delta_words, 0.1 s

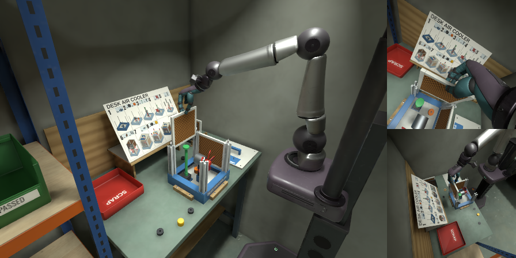R -40 366 905, -15 98 -10, -79 -6 61, 5, tips 16 35 124, 24 56 126, 6 55 126, -10 43 56, -22 42 51. Base. Camera 735, 0 46 89, 100 -1 0

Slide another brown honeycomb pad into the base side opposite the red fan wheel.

R down 47 close 5t501515495i498492497m499493496r500499500l500500500 B500500500
